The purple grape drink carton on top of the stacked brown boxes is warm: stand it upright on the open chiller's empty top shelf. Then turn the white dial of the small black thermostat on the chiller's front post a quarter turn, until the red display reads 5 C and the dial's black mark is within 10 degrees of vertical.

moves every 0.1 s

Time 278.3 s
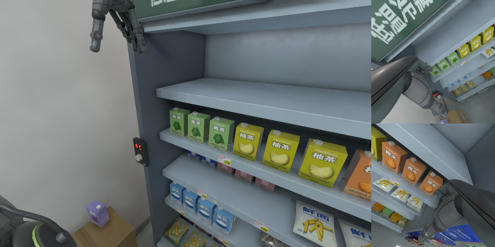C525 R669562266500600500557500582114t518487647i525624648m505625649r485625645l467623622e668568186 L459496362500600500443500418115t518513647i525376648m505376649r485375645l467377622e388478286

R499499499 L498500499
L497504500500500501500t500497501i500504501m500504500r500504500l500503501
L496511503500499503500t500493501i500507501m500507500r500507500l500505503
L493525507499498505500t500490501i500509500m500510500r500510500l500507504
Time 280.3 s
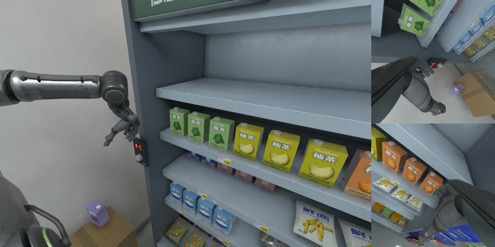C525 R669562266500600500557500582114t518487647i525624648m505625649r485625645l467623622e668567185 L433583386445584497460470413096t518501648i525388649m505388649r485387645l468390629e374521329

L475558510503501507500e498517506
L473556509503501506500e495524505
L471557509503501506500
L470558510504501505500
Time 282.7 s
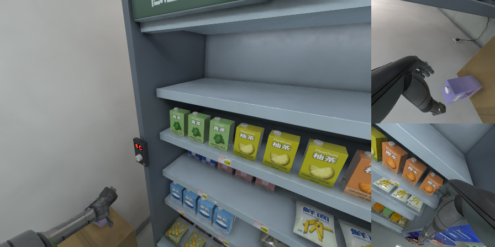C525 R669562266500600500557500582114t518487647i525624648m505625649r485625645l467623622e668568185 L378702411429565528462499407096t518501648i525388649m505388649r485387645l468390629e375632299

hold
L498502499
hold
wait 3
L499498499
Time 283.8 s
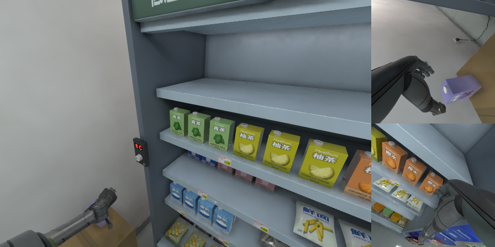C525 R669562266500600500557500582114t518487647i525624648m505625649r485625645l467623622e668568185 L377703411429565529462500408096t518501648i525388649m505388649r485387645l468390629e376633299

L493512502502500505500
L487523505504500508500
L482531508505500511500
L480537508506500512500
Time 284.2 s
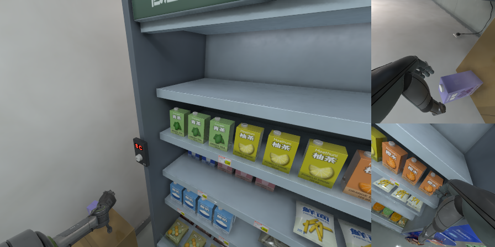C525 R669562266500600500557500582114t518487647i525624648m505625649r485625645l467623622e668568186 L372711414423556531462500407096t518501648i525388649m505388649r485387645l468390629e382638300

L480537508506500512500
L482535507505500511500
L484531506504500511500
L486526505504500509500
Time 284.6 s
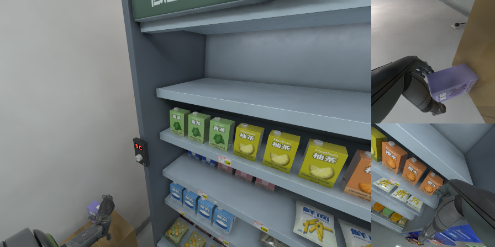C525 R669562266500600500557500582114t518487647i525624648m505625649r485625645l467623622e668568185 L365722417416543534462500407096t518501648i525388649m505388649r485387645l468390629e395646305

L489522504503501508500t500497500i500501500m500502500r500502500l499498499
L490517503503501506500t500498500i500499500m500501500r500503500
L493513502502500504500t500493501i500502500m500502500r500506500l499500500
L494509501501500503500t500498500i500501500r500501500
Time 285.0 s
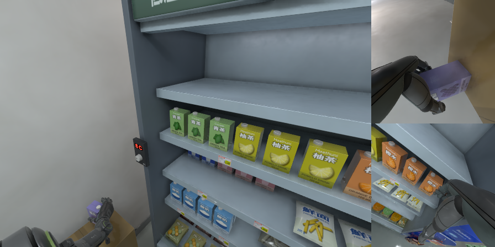C525 R669562266500600500557500582114t518487647i525624648m505625649r485625645l467623622e668568185 L362728418414536536462501408090t518497648i525389649m505389649r485391645l468393630e405648313

L497506501501500502500t500496500i500504500m500505500r500503500l499500500
L498504500t500497500i500504500m500505500r500504500l499500500
L499503499500500501500i500504500m500505500l500499500
L499501499500500501500t500498500i500504500m500503500
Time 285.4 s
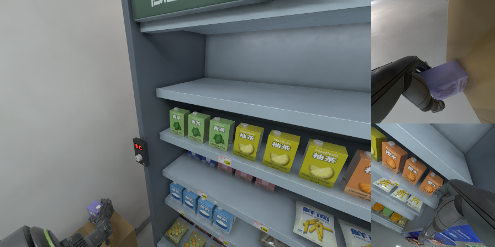C525 R669562266500600500557500582114t518487647i525624648m505625649r485625645l467623622e668568185 L361730418413534536462500408082t518493648i525393649m505395649r485395645l467394630e410648318

Li501500500m500501500
Lt500492500i500503500m500502500
Lt500499500i500502500m500503500r500502500l500502500
Lt500497500i500504500m500505500r500505500l500505500
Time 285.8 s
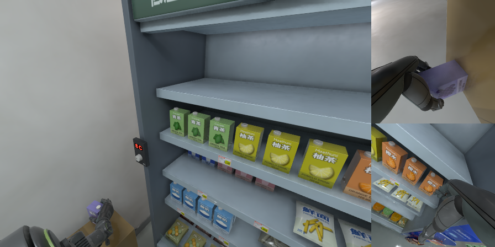C525 R669562266500600500557500582114t518487647i525624648m505625649r485625645l467623622e668568185 L361730418413534536462500408075t518489648i525396649m505398649r485396645l468395630e411648318

Lt500497500i500504500m500505500r500505500l500505500
Li500504500m500505500r500505500l500505500
Li500504500m500505500r500505500l500505500
Lt500497500i500505500m500505500r500505500l500505500
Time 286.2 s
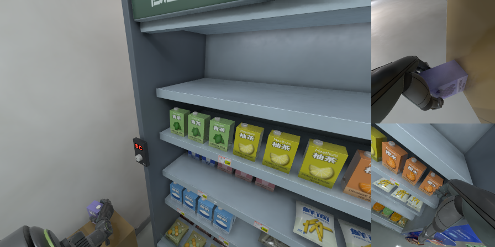C525 R669562266500600500557500582114t518487647i525624648m505625649r485625645l467623622e668568185 L361730418413534536462500408066t518486648i525401649m505404649r485403645l468402630e411648318

Lt500497500i500505500m500505500r500505500l500505500
Lt500496500i500505500m500505500r500505500l500505500
Lt500496500i500505500m499500500r500505500l500505500
Lt500496500i500505500m500499500r499500500l500505500
Lt500501500i500505500r500499500l500505500
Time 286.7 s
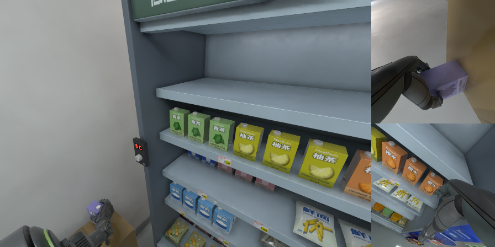C525 R669562266500600500557500582114t518487647i525624648m505625649r485625645l467623622e668568185 L361730419413534536462500408058t518482648i525407649m505406649r485407645l467409630e411648318

Lt500492499i500504499m500504499r500501500l500501500
Lt501482497i500508499m500507499
Lt501474495i500512498m500508498r500503500l501501500
Lr500504499
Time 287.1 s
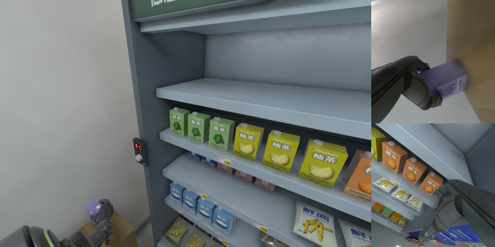C525 R669562266500600500557500582114t518487647i525624648m505625649r485625645l467623622e668568185 L361730418413534536462500408054t518480648i525408649m505408649r485407645l467409630e411648318

Lt501476496i499515498m500509499
Ll500502500
hold
Lt501477495
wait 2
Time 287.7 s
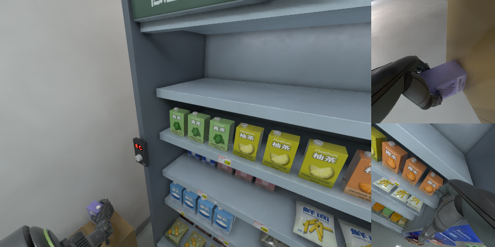C525 R669562266500600500557500582114t518487647i525624648m505625649r485625645l467623622e668568185 L361730418413534536462500408052t519479648i525409649m504409649r485409644l467410630e411648318

L500497499
L499494499
L499489499
L499483499
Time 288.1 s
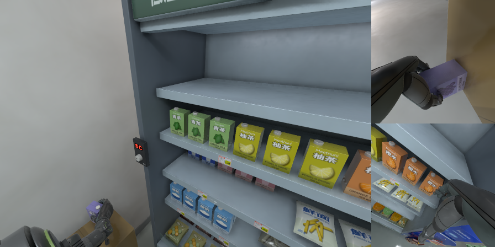C525 R669562266500600500557500582114t518487647i525624648m505625649r485625645l467623622e668568185 L361729418413534536462500408052t521479648i525409649m505409649r485410644l467411630e409648316

L500472500t497477495m500508498l500501500
L501463499
L504452498
L507447498501500500500
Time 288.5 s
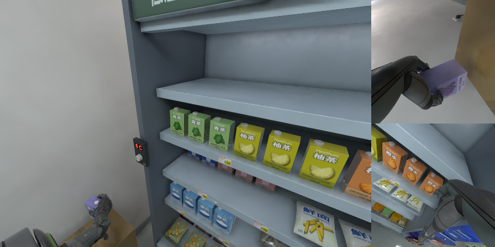C525 R669562266500600500557500582114t518487647i525624648m505625649r485625645l467623622e668568185 L361717418413534536462500407052t521479648i525409649m505409649r485410644l467411630e397646307

L510442497
L513437497t495477495m501508498l500501500
L515432496500499501500
L519426496
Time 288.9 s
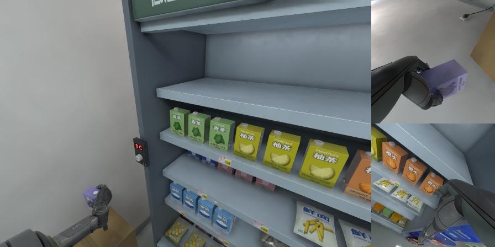C525 R669562266500600500557500582114t518487647i525624648m505625649r485625645l467623622e669568185 L365696417413534535463500407052t520479648i525409649m505409649r485410644l467411630e383639300

L522421495
L524417494500499500500
L526416494
L527417493501498501500t494477495i500514497l501502500
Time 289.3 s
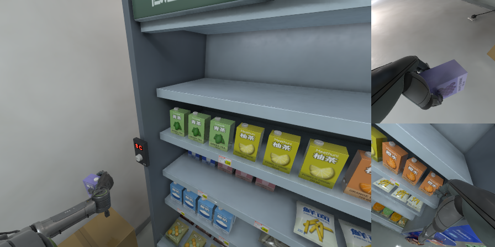C525 R669562266500600500557500582114t518487647i525624648m505625649r485625645l467623622e669568185 L374668416413535534463500407052t520479648i525409649m505409649r485410644l467411630e371625301

L528418493501498501500
L529418493
L530417493
L532418492
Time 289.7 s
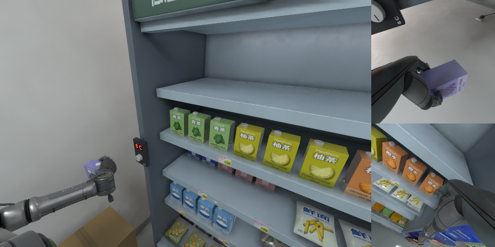C525 R669562266500600500557500582114t518487647i525624648m505625649r485625645l467623622e669568185 L384641413412534533464500407052t519480648i526410649m505410649r485410644l467411630e363607310

L533418492
L534419492
L534419491
L535419490501500500500
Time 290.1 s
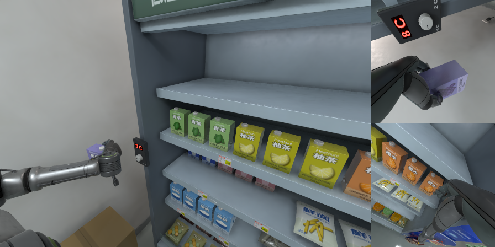C525 R669562266500600500557500582114t518487647i525624648m505625649r485625645l467623622e668568185 L396615411412534534464499407052t519480648i526410649m505410649r485410644l467411630e362586322

L536419490501501500500
L537419489501503500500
L537420488502504500500
L537420487502505500500
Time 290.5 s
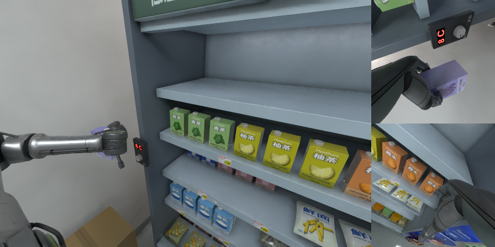C525 R669562266500600500557500582114t518487647i525624648m505625649r485625645l467623622e668568185 L409589407414534537460499408052t519480648i526410649m505410649r485410644l467411630e366561331

L536421487502506500500
L534425488501507500500
L532429488501508500500
L530435489501510499500
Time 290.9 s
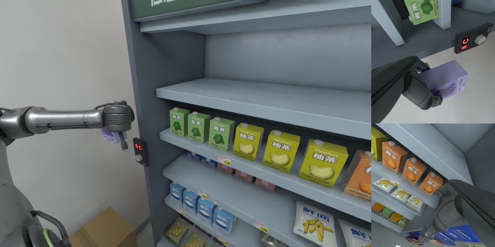C525 R669562266500600500557500582114t518487647i525624648m505625649r485625645l467623622e668568185 L422565404417534545452499412052t519480648i526410649m505410649r485410644l467411630e371544336

L529438490502511499500
L529441490502512499500
L531442489501514499500
L533443488501517499500
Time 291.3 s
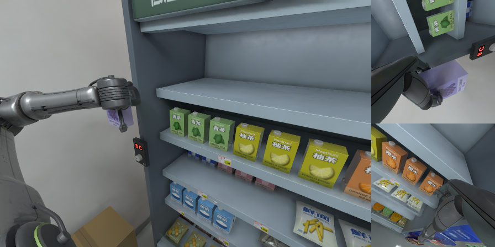C525 R669562266500600500557500582114t518487647i525624648m505625649r485625645l467623622e668568185 L433546402426534558438499421052t519480648i526410649m505410649r485410644l467411630e374540339

L535445488501519500500
L537448487502521500500
L538454488502522499500
L538459489502523499500
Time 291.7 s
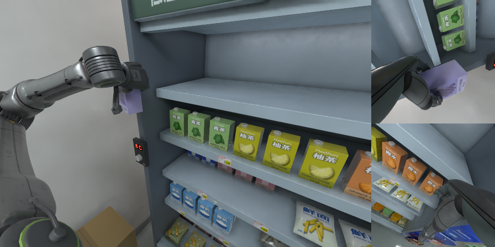C525 R669562266500600500557500582114t518487647i525624648m505625649r485625645l467623622e668568185 L447530399443534574421499439052t519480648i526410649m505410649r485410644l467411630e378538343

L538465492501523499500
L538469494501523499500
L539473498501523499500
L540477501501523498500
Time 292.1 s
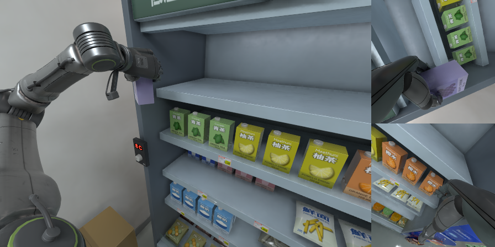C525 R669562266500600500557500582114t518487647i525624648m505625649r485625645l467623622e668568185 L462521398465534587407499463052t519480648i526410649m505410649r485410644l467411630e383538347

L539481505501523498500
L538483508501522499500
L534486510501519499500
L530488511500516499500
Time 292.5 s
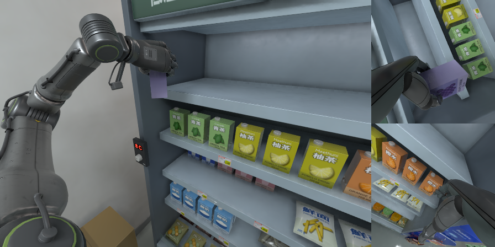C525 R669562266500600500557500582114t518487647i525624648m505625649r485625645l467623622e668568185 L476516402488534593401499488052t519480648i526410649m505410649r485410644l467411630e389543353

L523492511500512499500
L517494508501509499500
L510495504501505499500
hold
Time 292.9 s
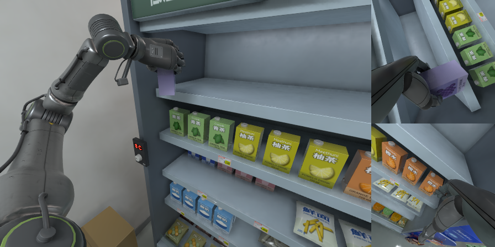C525 R669562266500600500557500582114t518487647i525624648m505625649r485625645l467623622e668567184 L483515405498534594400500498052t519480648i526410649m505410649r485410644l467411630e394547358

L500496498
Lt495476495i499512498r501502501l501501500
hold
hold
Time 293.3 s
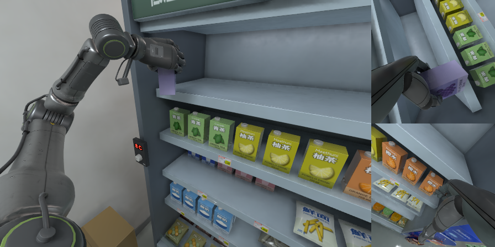C525 R669562266500600500557500582114t518487647i525624648m505625649r485625645l467623622e668567184 L483515405498534594400500498052t518480648i525410649m505410649r486409645l468411630e395548359

hold
Lr500504499l500501500
L498498496
hold
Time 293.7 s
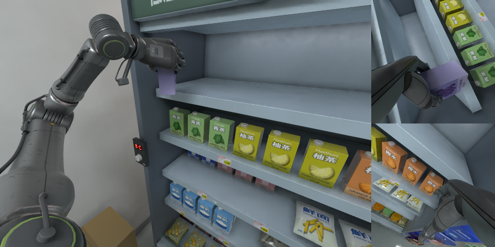C525 R669562266500600500557500582114t518487647i525624648m505625649r485625645l467623622e668567184 L483515405498534594400500498052t518480648i525410649m505410649r486410645l467411630e395548358

hold
hold
hold
L501498499500501500500
L506499503500503500500
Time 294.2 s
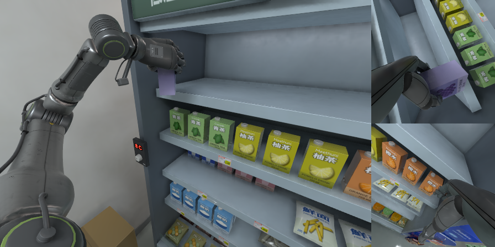C525 R669562266500600500557500582114t518487647i525624648m505625649r485625645l467623622e668567184 L483515405498534594400500498052t518480648i525410649m505410649r486410645l467411630e394547358

L512500510500505501500
L522496521500507500500
L530492531500509500500
L535492540500507500500
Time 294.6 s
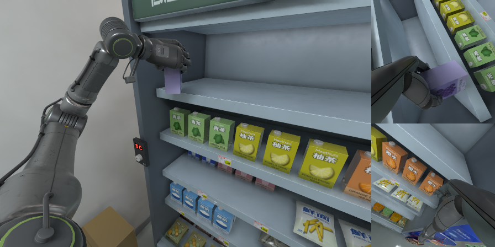C525 R669562266500600500557500582114t518487647i525624648m505625649r485625645l467623622e668568185 L490515412506534594400500506052t518480648i525410649m505410649r486410645l467411630e405554365

L536494544
L536497544
L535500542
L532503539
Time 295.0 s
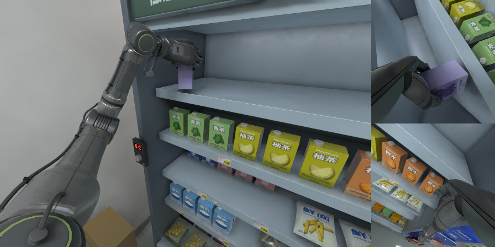C525 R669562266500600500557500582114t518487647i525624648m505625649r485625645l467623622e667567184 L502514429509535593400500510052t518480648i525410649m505410649r486410645l467411630e427561373

L528506536
L521506528
L514505519
L506501509
